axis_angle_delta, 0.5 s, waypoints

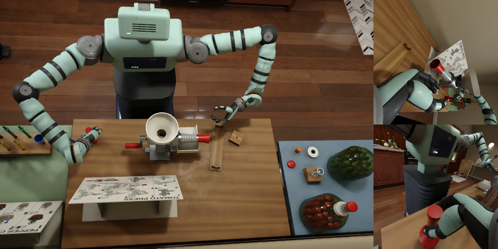R 382 -261 871, -50 -27 -82, -47 88 -1, 35, tips 13 16 104, 18 64 105, 3 63 105. L 352 305 969, -10 -97 24, -75 23 62, 24, tips 13 -21 105, 18 -58 106, 3 -57 105. Base. Camera 892 -23 2173, -37 15 -92, 10 99 12

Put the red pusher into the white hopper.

right position: 0.0 0.0 0.0; gripper: 1.9; thumb: 0.0 0.7 0.0; index: 0.0 -1.0 0.0; middle: 0.0 -1.0 0.0
left position: 0.0 0.0 0.0; gripper: 2.4; thumb: 0.0 0.0 0.0; index: 0.0 0.1 0.0; middle: 0.0 0.1 0.0
base: 0.0 0.0 0.0
